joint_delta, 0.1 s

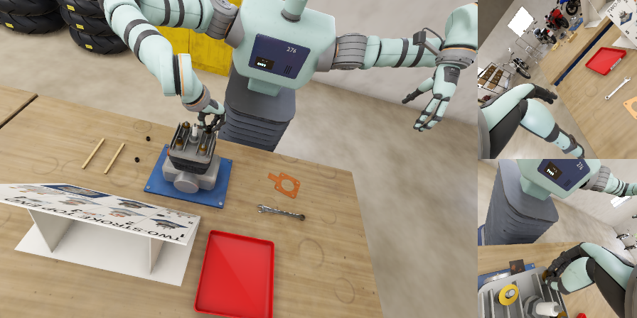R joints 98 69 -79 99 -73 92 75, 451 -161 226, 3 -4 -100, -55 84 -5, 8, tips 14 29 104, 21 49 105, 5 50 106. L joints 137 112 -89 127 -111 101 -167, 392 329 397, 0 0 -100, -100 0 0, 81, tips 13 10 103, 18 -89 104, 3 -90 105. Torso joints 209. Base. Camera 868 -107 665, -60 8 -79, -14 97 20

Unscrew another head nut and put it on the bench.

R546428447428444677194492t500509497i499495498m500494497 L499501499503500498502500 T501 B500500500
